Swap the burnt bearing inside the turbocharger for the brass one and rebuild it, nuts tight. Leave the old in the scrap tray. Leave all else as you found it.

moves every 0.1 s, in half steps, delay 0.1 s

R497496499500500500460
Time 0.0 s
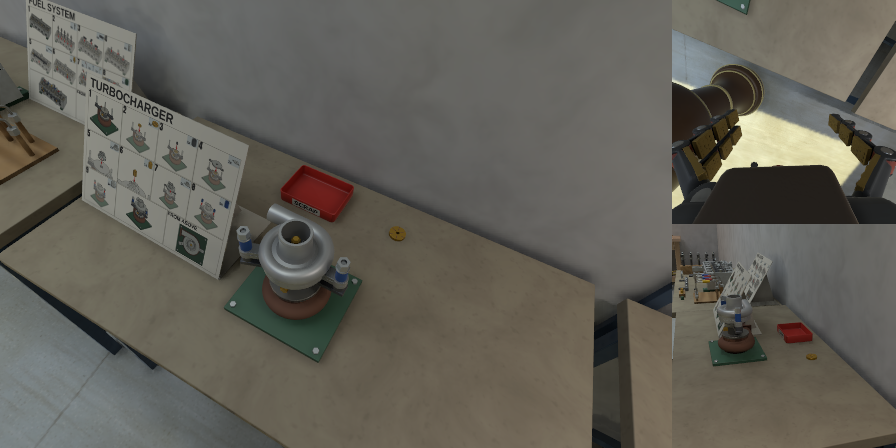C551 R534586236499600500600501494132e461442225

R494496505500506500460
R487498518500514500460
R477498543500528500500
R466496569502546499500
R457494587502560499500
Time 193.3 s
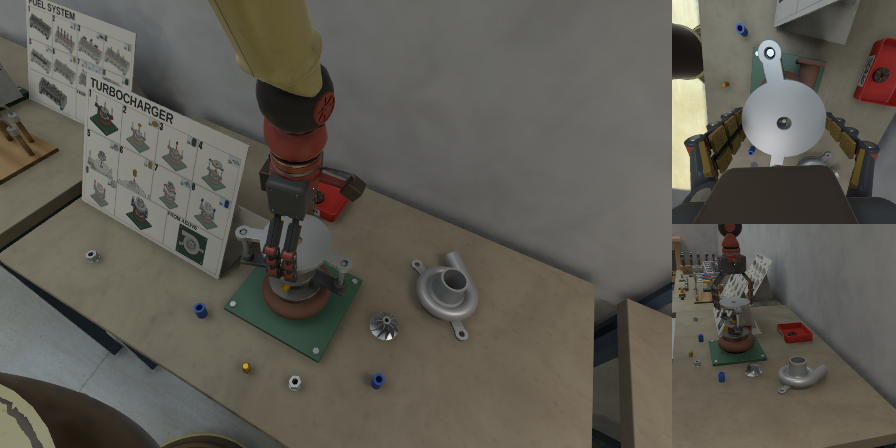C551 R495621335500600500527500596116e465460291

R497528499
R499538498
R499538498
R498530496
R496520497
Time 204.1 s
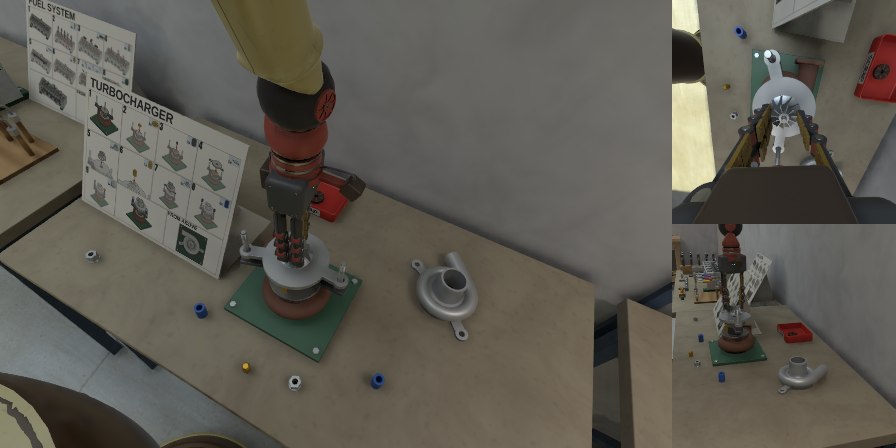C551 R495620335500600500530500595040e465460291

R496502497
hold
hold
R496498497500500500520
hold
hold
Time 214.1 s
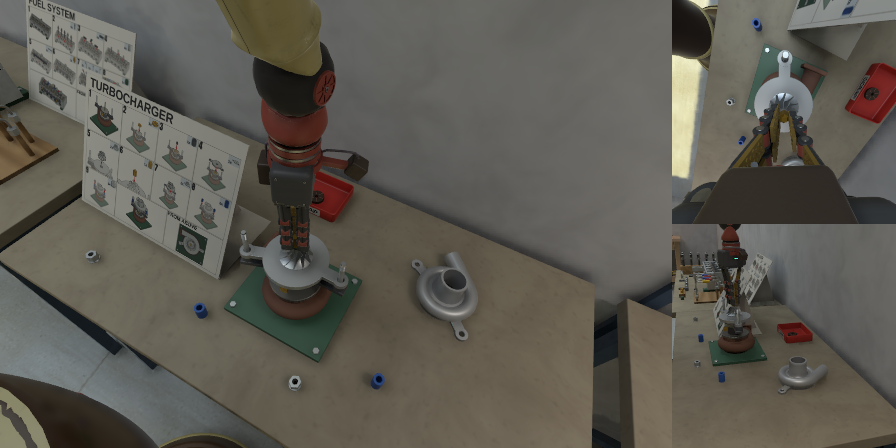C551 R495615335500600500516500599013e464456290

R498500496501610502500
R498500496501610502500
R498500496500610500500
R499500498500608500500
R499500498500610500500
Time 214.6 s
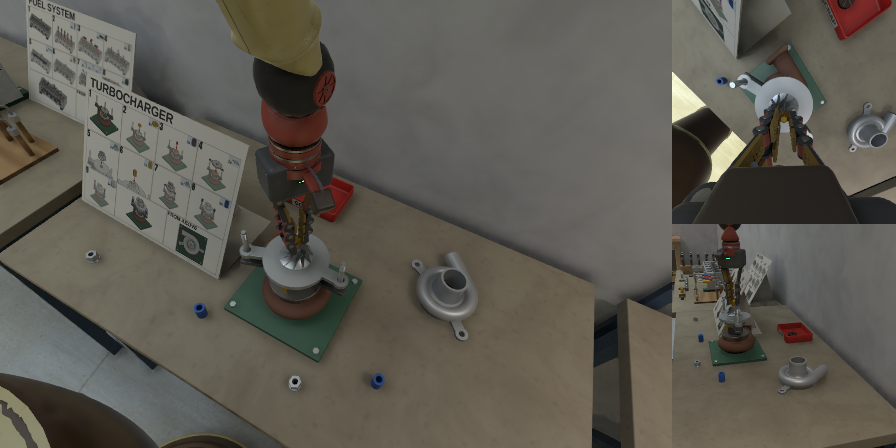C551 R495615335500600500592500540013e464456290

R499500498500610500500
R499500498503610501500
R499500498503610501500
R499498498500610500500
R499498498500610500500
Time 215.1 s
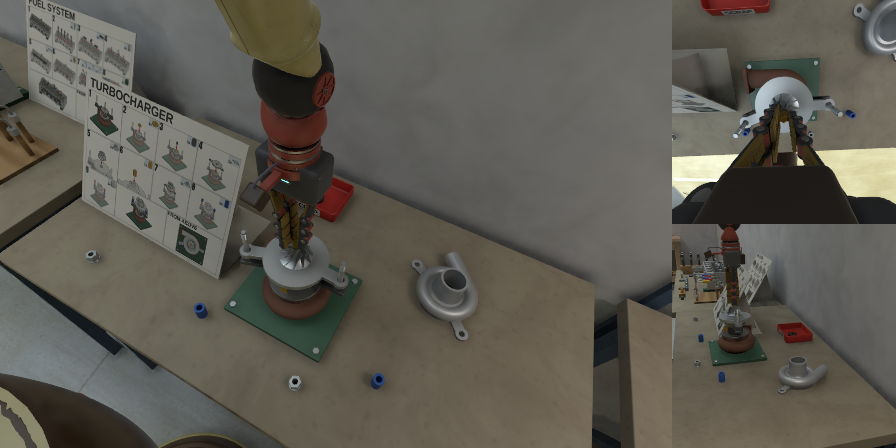C551 R495615335500600500583500444013e464456290

R499498498501610502500
R499498498503610501500
R499498498502608499500
R499498498500608500500
R499498498500610500500
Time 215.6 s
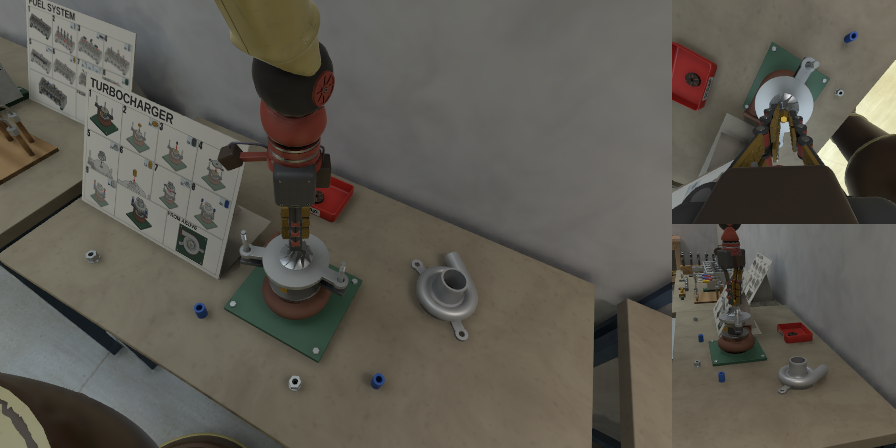C551 R495616335500600500498500400013e464456290

R499498498502610499500
R499498498502608499500
R499498498502608499500
R499498498502608499500
R499498498500602500511
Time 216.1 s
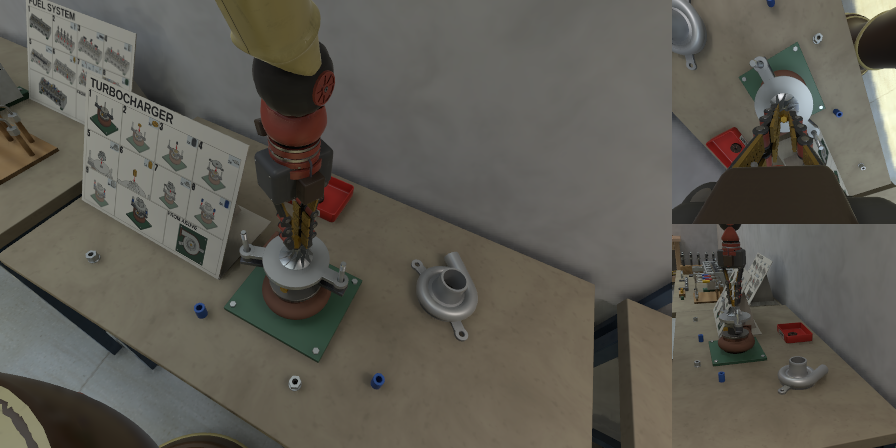C551 R495616335500600500420500440013e464457290

R499498498500576500500
R499498498502544499500
R499498498502520499500
hold
hold
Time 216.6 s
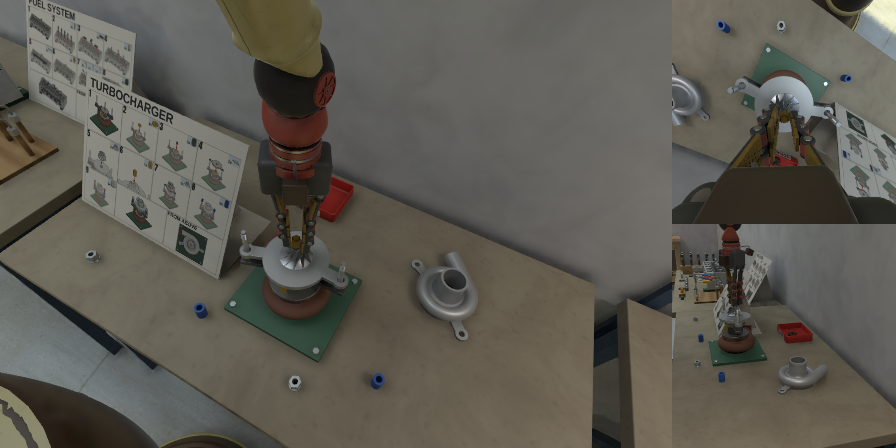C551 R495616335500600500400500495018e464457290

hold
hold
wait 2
R499496498500456500500
R498496496500412500500
R498498496500394500500
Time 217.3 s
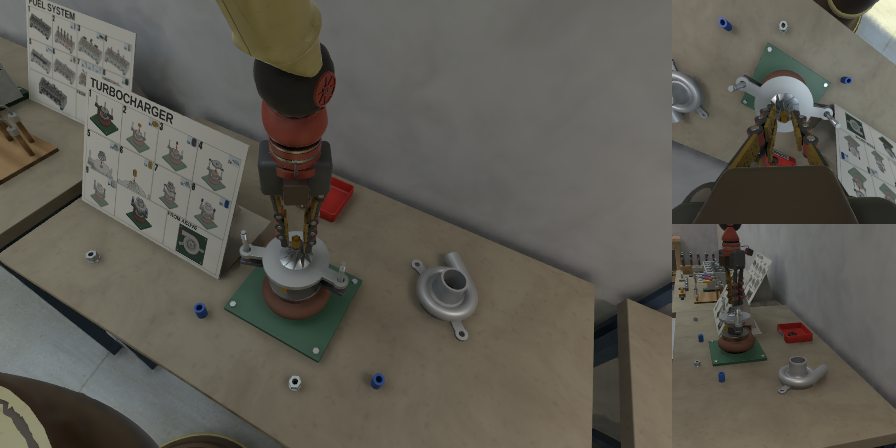C551 R495616335500600500401500483024e464457290

R496498497500394500500
R497496499499394498500
R499496498499392498500
R498496496500392500500
R498496496500394500500
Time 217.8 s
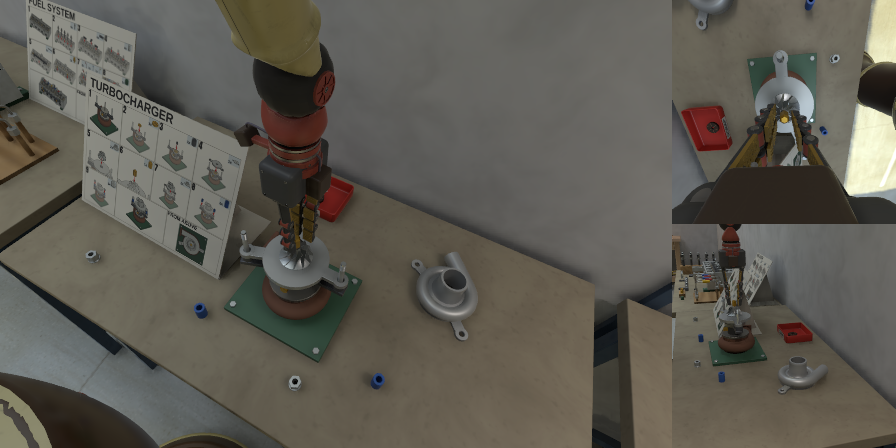C551 R495616335500600500459500409024e464457290

R499496498500394500500
R497498499500394500500
R497498499500394500500
R498496496500394500500
R498496496499392498500
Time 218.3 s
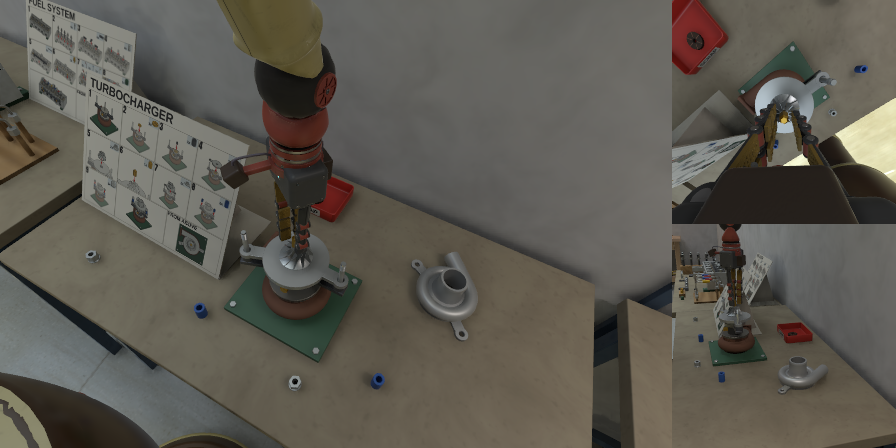C551 R495616335500600500554500416024e464457290

R498496496499392498500
R497496499500394500500
R497496499500394500500
R499498498500394500500
R497498499500394500500
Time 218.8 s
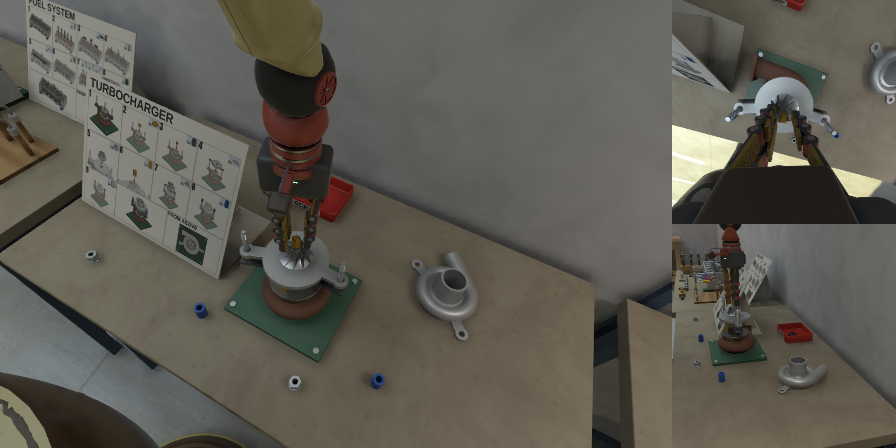C551 R495616335500600500600500498024e464457290

R497496499502394499500
R496496497502392499500
R498496496499392498500
R498496496499394498500
R497496499500394500500
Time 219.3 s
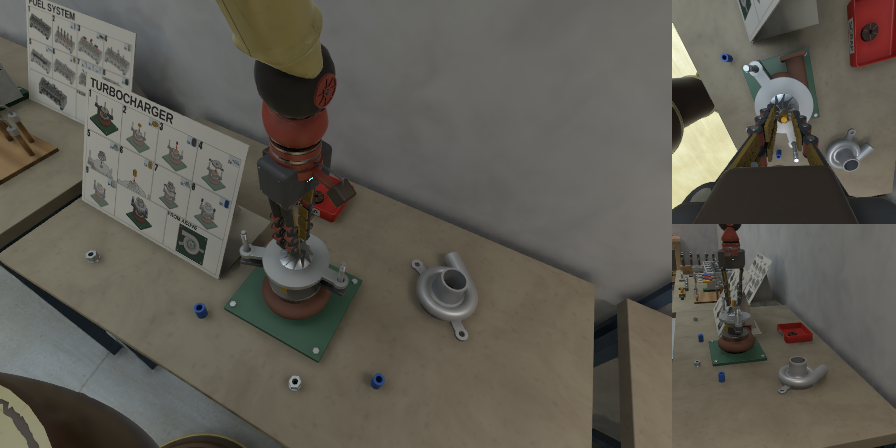C551 R495616335500600500557500582024e464457290

R497498499500394500500
R499498498500394500500
R496496497500398500483
R496496497502424499500
R496496497502456499500
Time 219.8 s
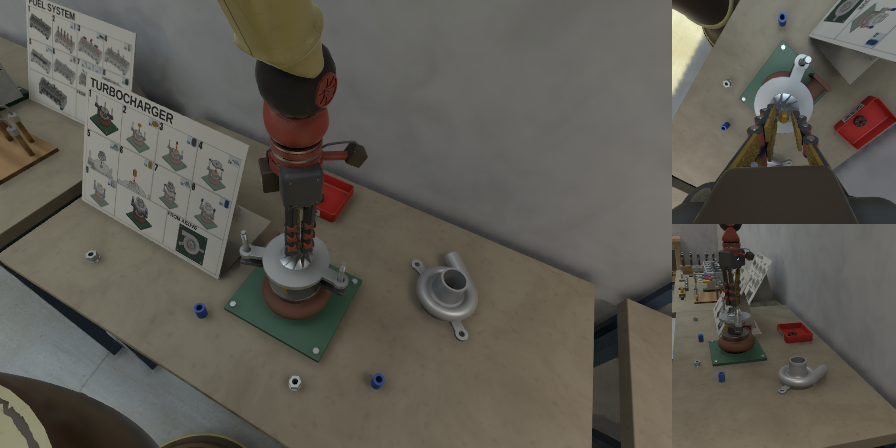C551 R495616335499600500473500596024e464457290

R498496496500482500500
hold
hold
R497498499500500500484
hold
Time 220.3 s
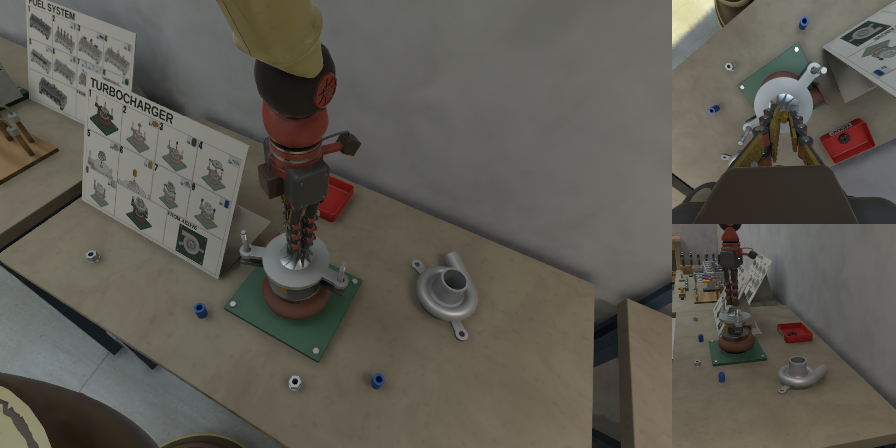C551 R495616335499600500446500584014e464457290

hold
hold
R499496498500508500500
R499496498500544500500
R499496498500582500500
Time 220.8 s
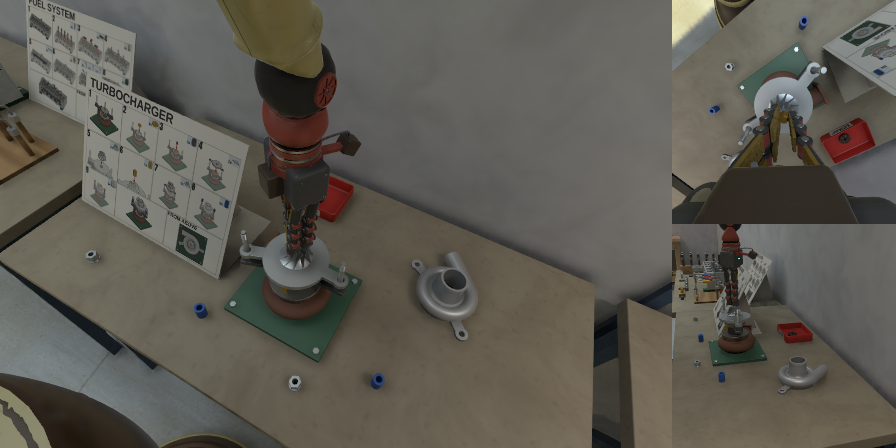C551 R495616335499600500448500585013e464457290

R499498498499602498500
R499498498500606500500
R499498498500606500500
R499498498500608500500
R498496496500608500500
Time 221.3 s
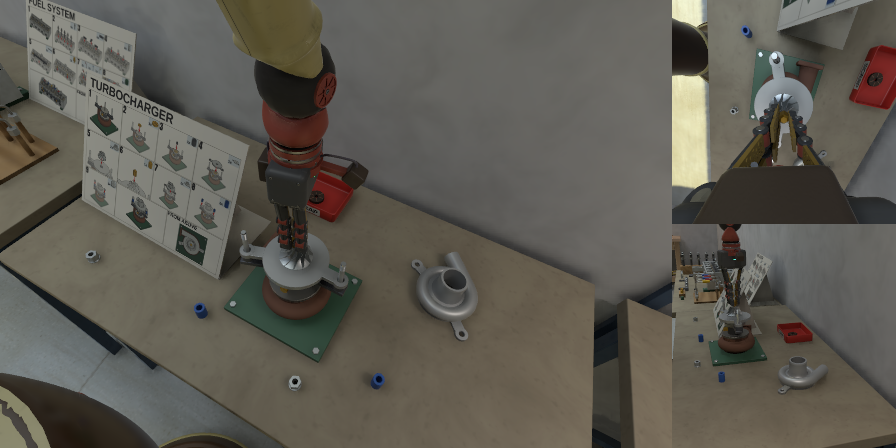C551 R495616335500600500532500595013e464457290

R498496496500606500500
R498496496500606500500
R498496496500606500500
R498496496500608500500
R498496496500608500500
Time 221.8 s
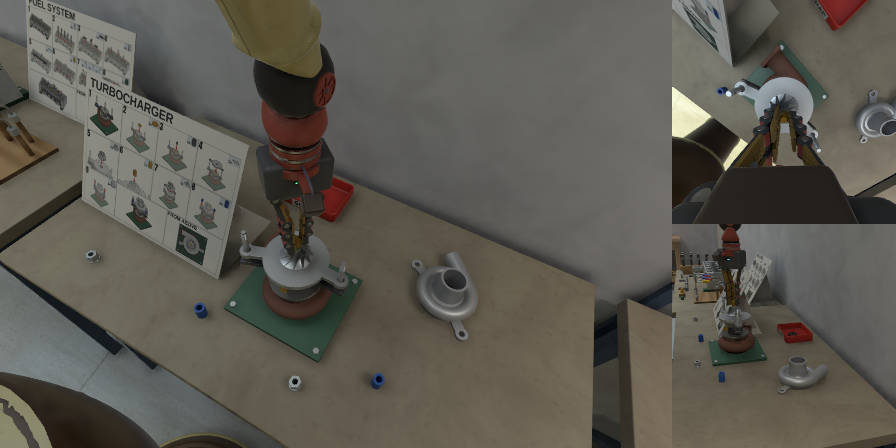C551 R495616335500600500597500526013e464457290

R498498496502606499500
R498498496502606499500
R498498496501606502500
R498498496501608502500
R498496496500608500500
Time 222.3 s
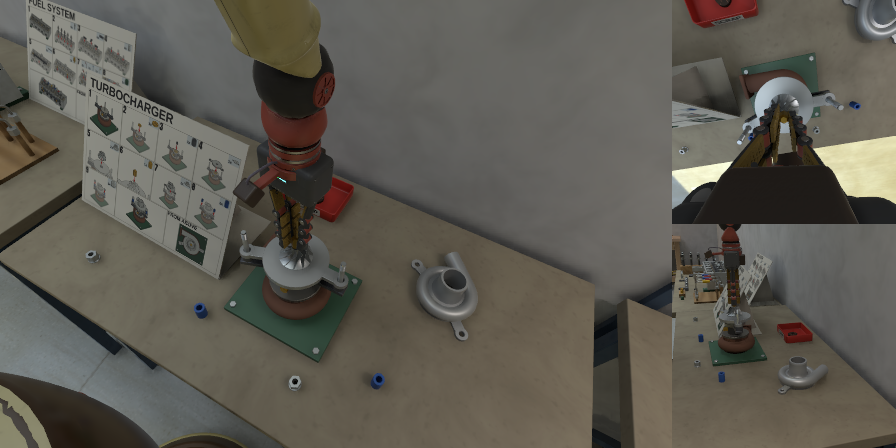C551 R495616335500600500575500434013e464457290

R498496496500606500500
R498496496502606499500
R498496496502606499500
R498496496500606500500
R498496496501608502500
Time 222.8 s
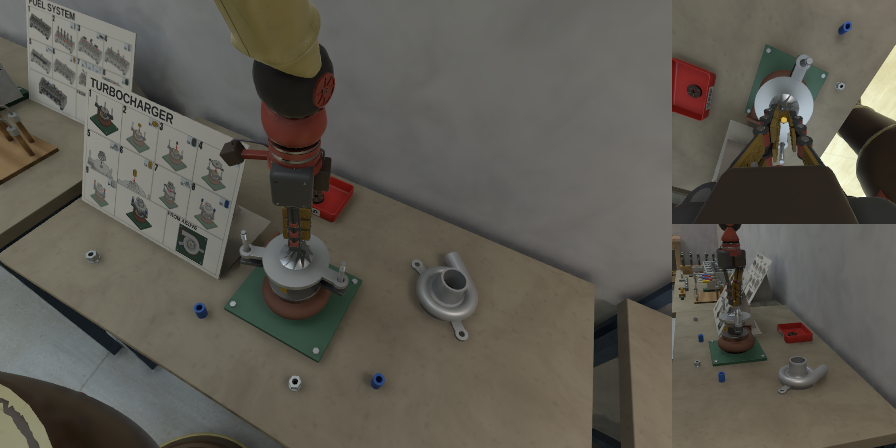C551 R495616335500600500486500401013e464457290

R498496496502608499500
R498496496502606499500
R499496498500606500500
R499496498500602500511
R498496496500574500500
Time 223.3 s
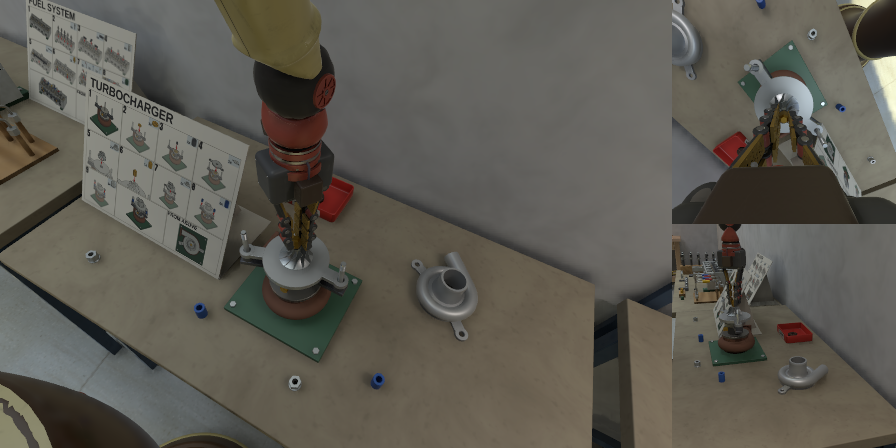C551 R495616335500600500414500449013e464457290

R498496496500544500500
R498496496500520500500
R499498498
hold
hold
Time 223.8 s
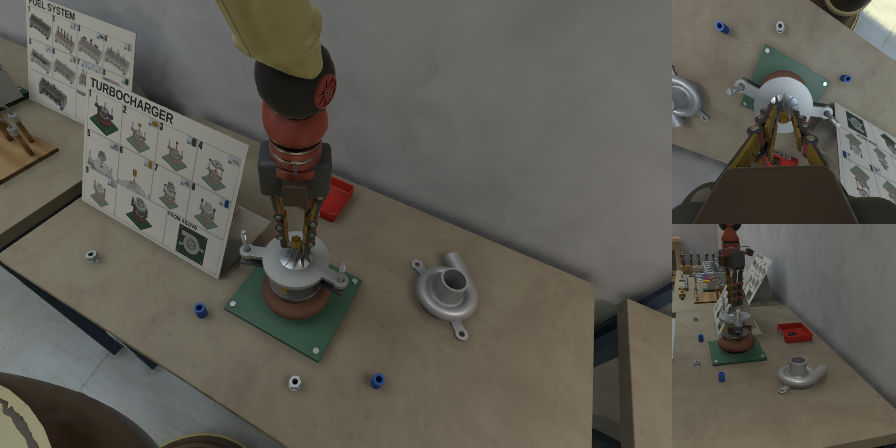C551 R495616335499600500400499495024e464457290

hold
hold
hold
R496496497500456500500
R496496497500414500500
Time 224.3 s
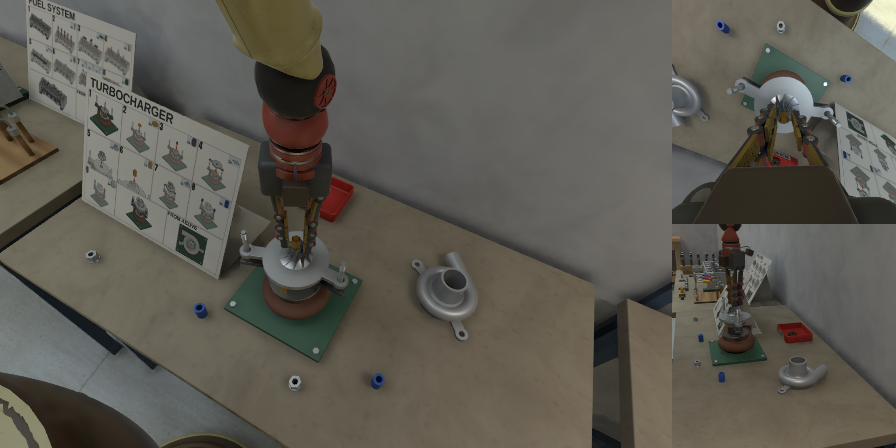C551 R495616335500600500400500495024e464457290

R499496498501396497500
R499496498501394497500
R496496497500394500500
R496498497498394501500
R499498498500394500500
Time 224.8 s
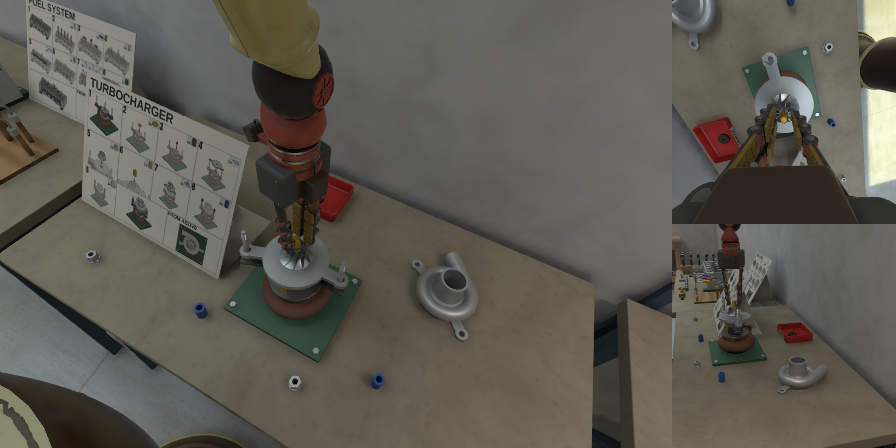C551 R495616335500600500434500425024e464457289

R499496498500394500500
R498496496499394498500
R498496496499394498500
R496496497500394500500
R497496499500396500500
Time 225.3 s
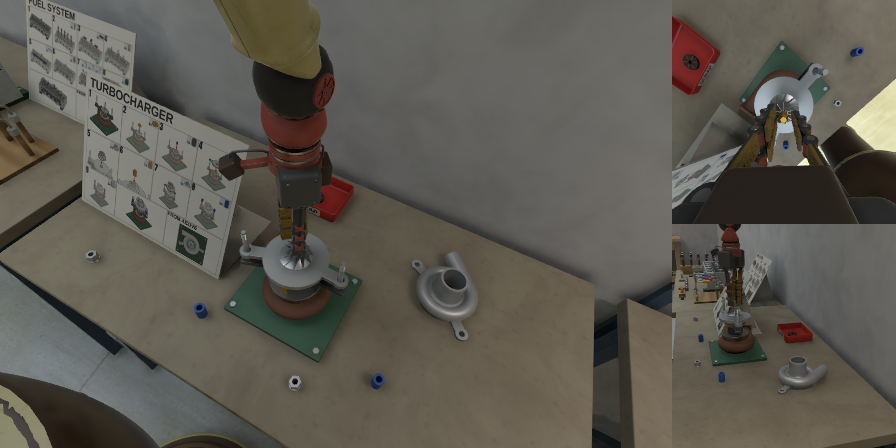C551 R495616335500600500535500406024e464457290

R499498498500396500500
R499498498500394500500
R499496498500394500500
R497496499499394498500
R497496499501394497500
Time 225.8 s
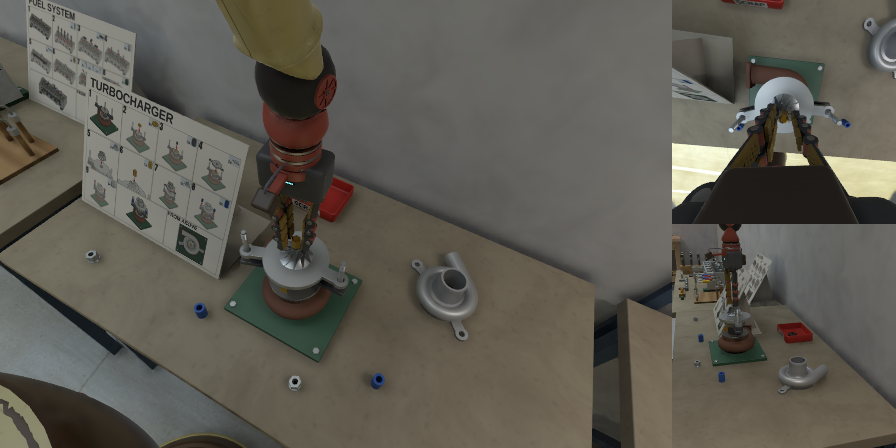C551 R495616335499600500594500467024e464457290

R497496499500394500500
R498496496500394500500
R498496496500394500500
R497498499500394500500
R497496499499394498500
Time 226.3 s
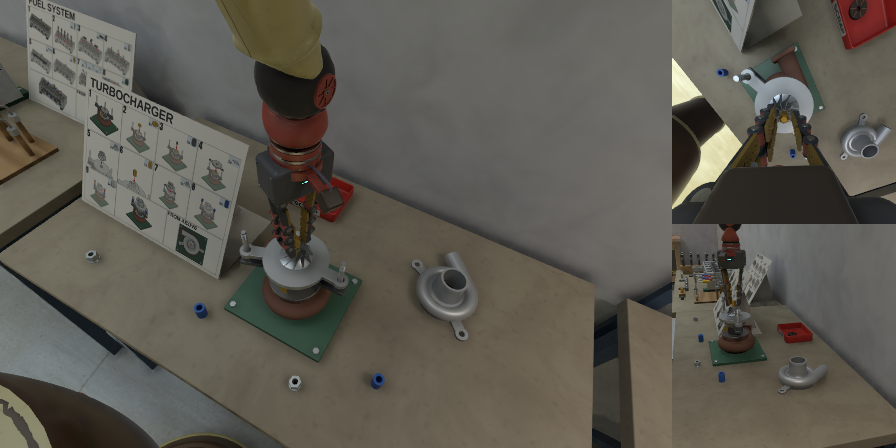C551 R495616335500600500580500560024e464457290

R497496499501394497500
R497496499502396499500
R496498497500396500500
R498496496500400500483
R498496496500432500500
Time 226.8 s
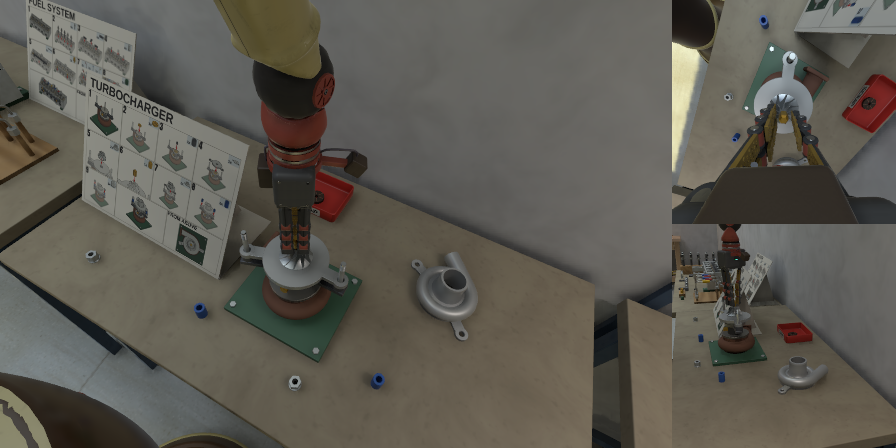C551 R495616335500600500496500600024e464457290

R496496497500466500500
hold
hold
R499496498
R499496498500500500493
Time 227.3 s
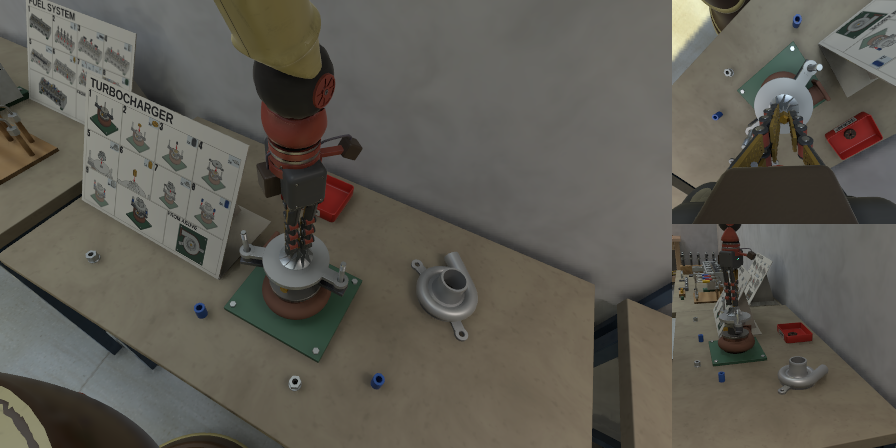C551 R495616335500600500454500589014e464457290

R499496498500500500493
R499496498502524499493
R499496498502566499500
R499496498500594500500
R499496498500604500500
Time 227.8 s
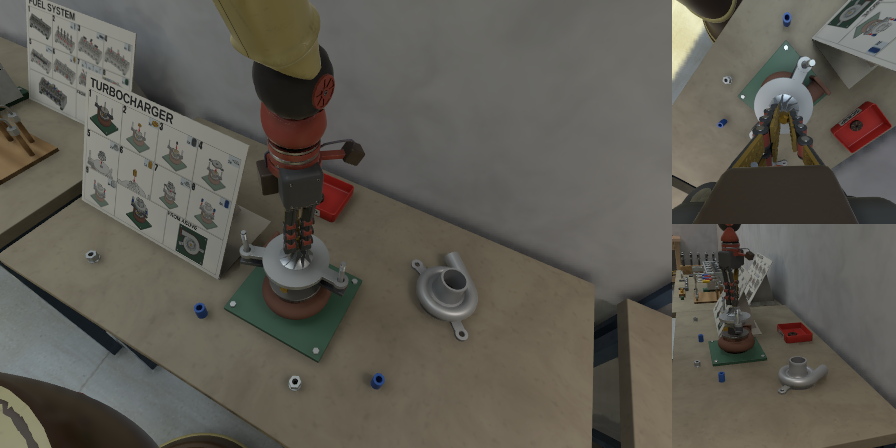C551 R495616335500600500466500594013e464457289

R499496498500606500500
R499496498500606500500
R499496498500606500500
R498496496500606500500
R498496496500606500500
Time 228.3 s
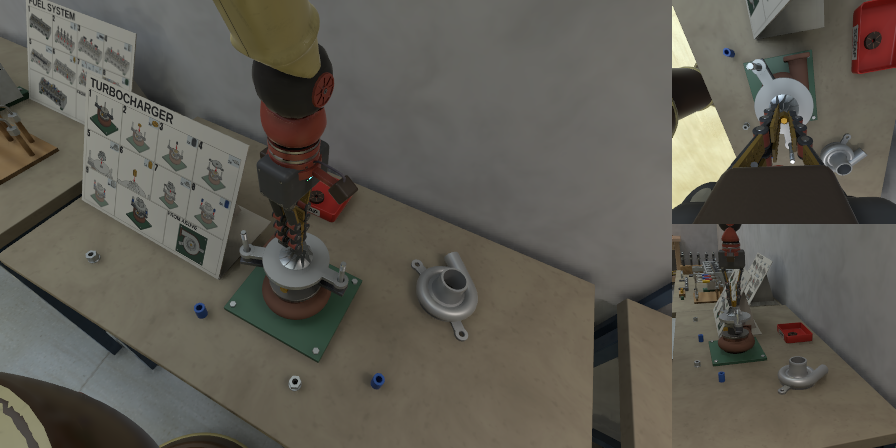C551 R495616335500600500566500575013e463457290

R498496496501606502500
R498496496501606502500
R497496495500606500500
R497496495500606500500
R497496495500606500500
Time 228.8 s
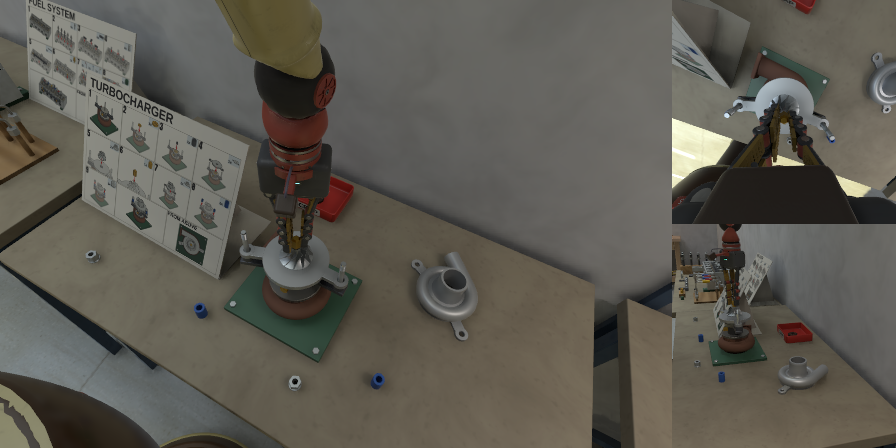C551 R495616335500600500599500488013e464457290

R497496495500606500500
R496496496500606500500
R496496496501606502500
R496496496501606502500
R495496496500608500500
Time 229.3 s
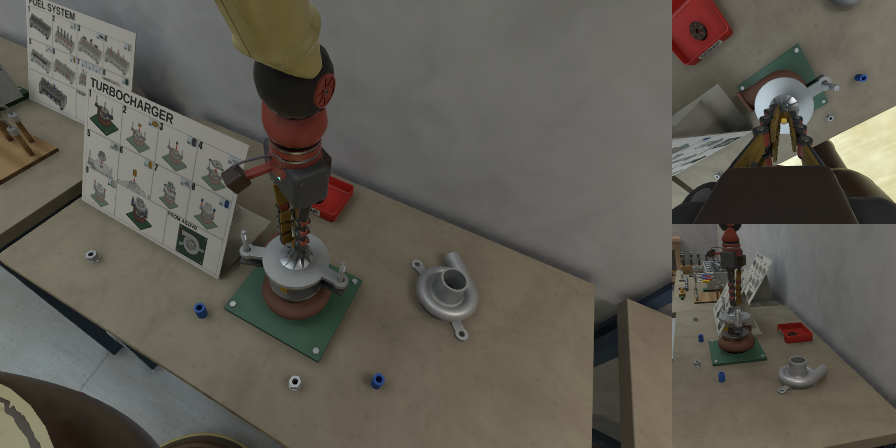C551 R495616335500600500545500411013e464457289

R494496496500606500500
R494496496501606502500
R495496498501606502500
R495496498501586502511
R495496498500550500500
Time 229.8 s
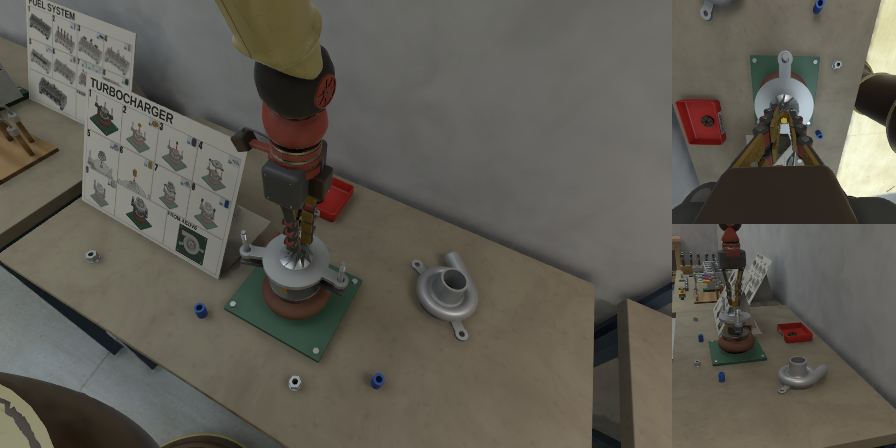C551 R495616335500600500451500413013e464457290

R495496498500520500500
hold
hold
hold
hold
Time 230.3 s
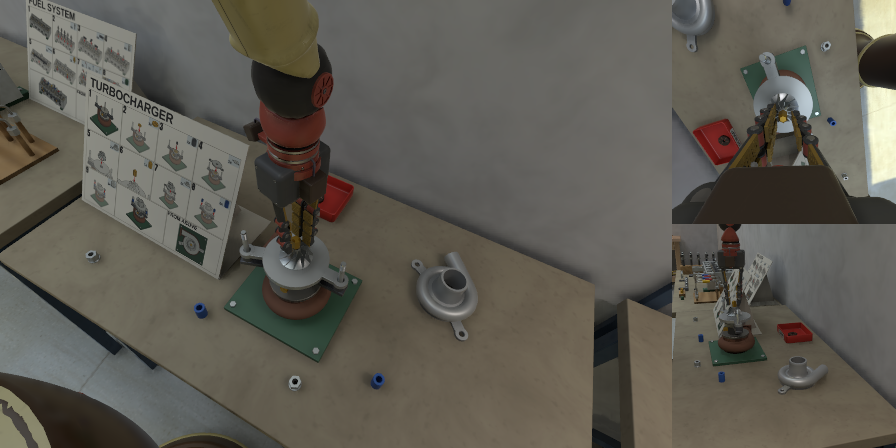C551 R495616335500600499432500427024e463457290

hold
hold
R497498499502458499500
R497498499502416499500
R498496496500398500500
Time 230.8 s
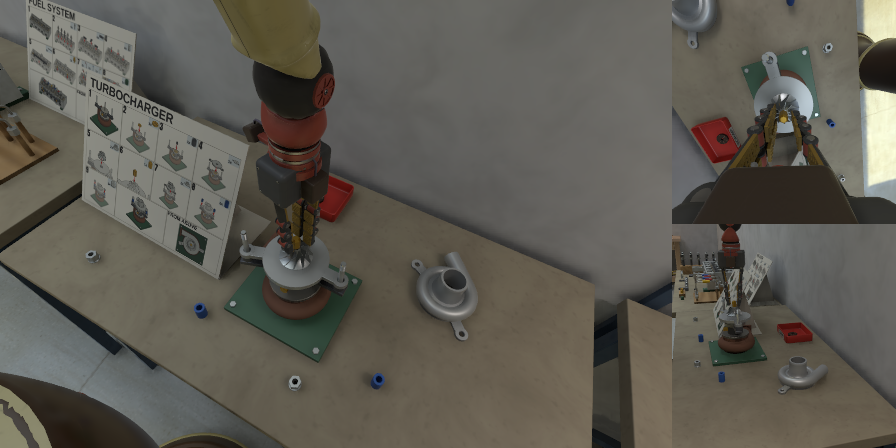C551 R495616335500600500441500419024e463457290

R498496496500398500500
R499496498499398498500
R499496498499396498500
R497496499500396500500
R499496498500398500500
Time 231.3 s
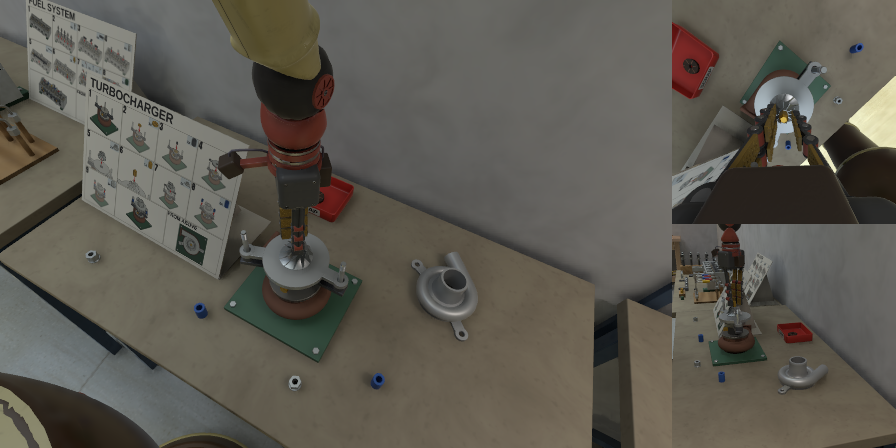C551 R495616335500600500531500405024e463457290

R499496498500398500500
R499496498499396498500
R497498499499396498500
R497498499500396500500
R499496498500398500500
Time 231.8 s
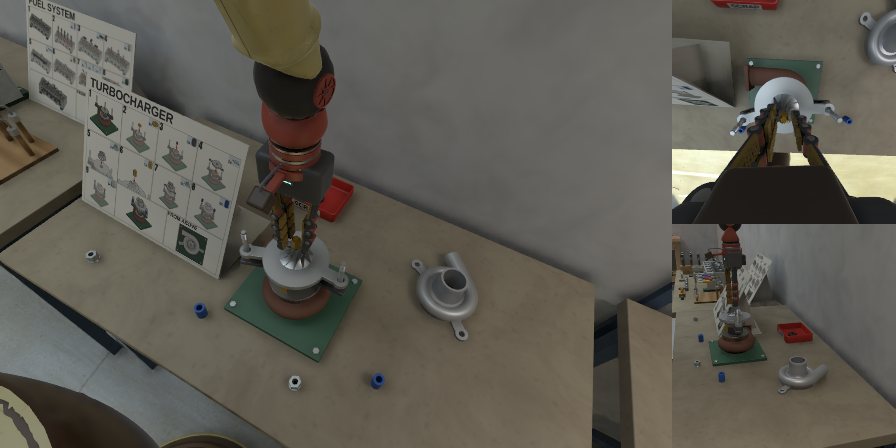C551 R495616335500600500595500470024e464457290

R499496498500398500500
R496496497500396500500
R496496497502396499500
R497496499501396497500
R499496498499398498500
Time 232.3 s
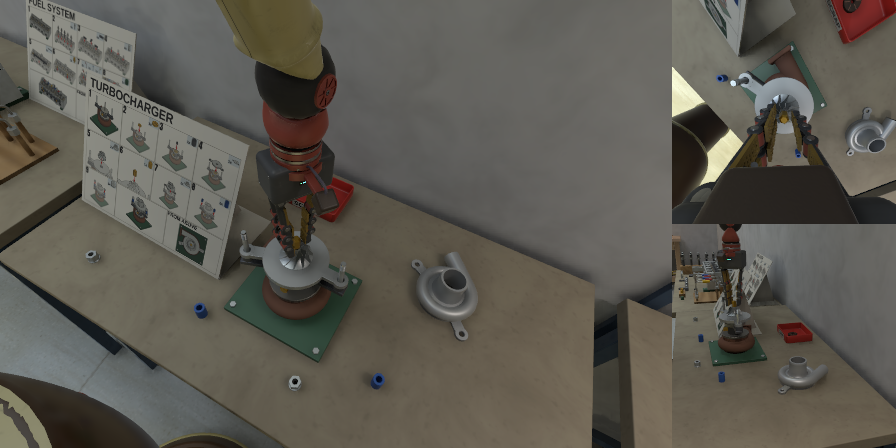C551 R495616335499600500580500561024e464457289

R497496499500398500500
R499498498500396500500
R498498496500396500500
R496496497500404500483
R497496499502434499500
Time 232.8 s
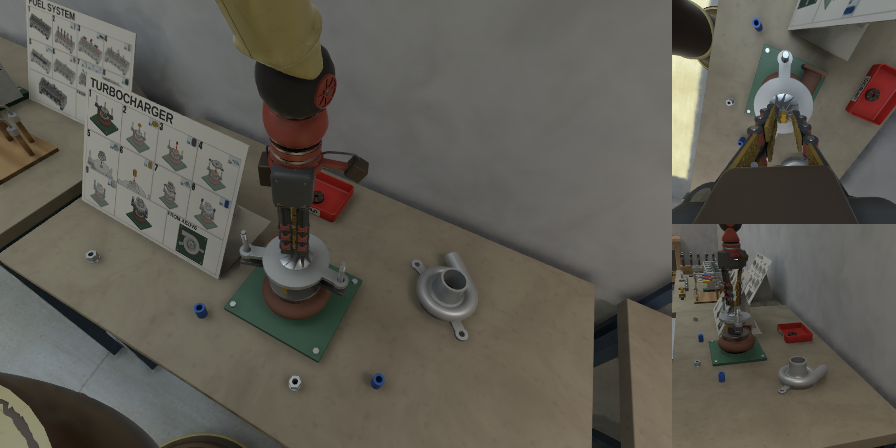C551 R495616335500600500496500600024e464458290

R497496499501466497500
hold
R498496496500498500500
hold
R497496499500500500493
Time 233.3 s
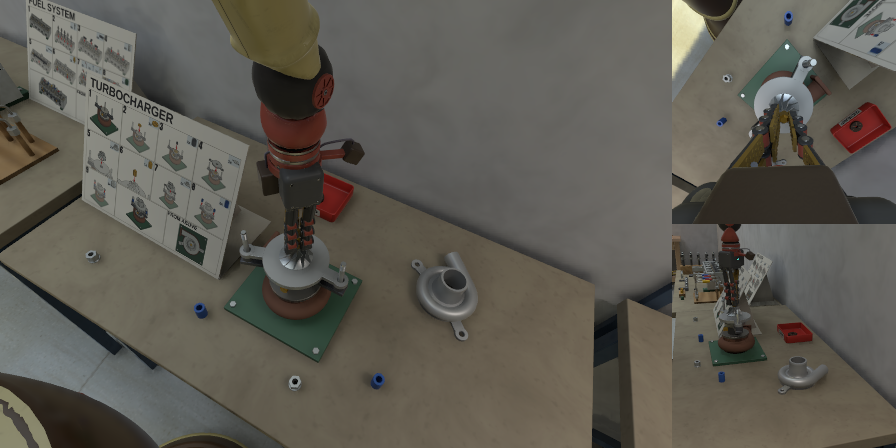C551 R495616335500600500465500594014e463457289

R497496499500500500493
R497496499500508500493
R497496499500544500500
R499496498500582500500
R499496498500602500500
